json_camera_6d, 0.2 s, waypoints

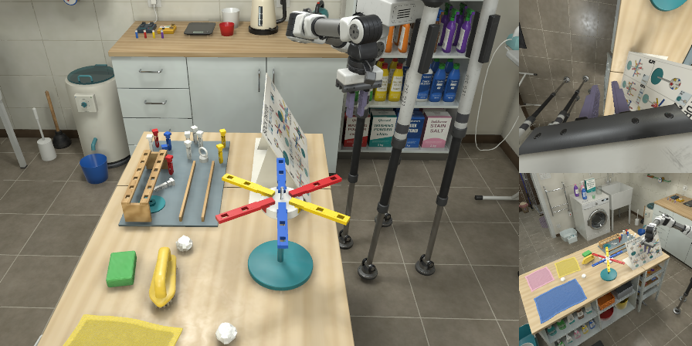R 261 -167 1248, 0 83 56, -95 18 -25, 23. Base. Camera 1741, -1 -82 -57
{"arm": {"position": [0.261, -0.167, 1.248], "rotation": [0.304, 0.537, -0.787, -0.953, 0.175, -0.248], "gripper": 0.023}, "base": [0.000, 0.000, 0.000]}

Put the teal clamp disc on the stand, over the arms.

{"arm": {"position": [0.261, -0.168, 1.249], "rotation": [0.304, 0.536, -0.788, -0.953, 0.175, -0.248], "gripper": 0.023}, "base": [0.008, -0.023, 0.017]}
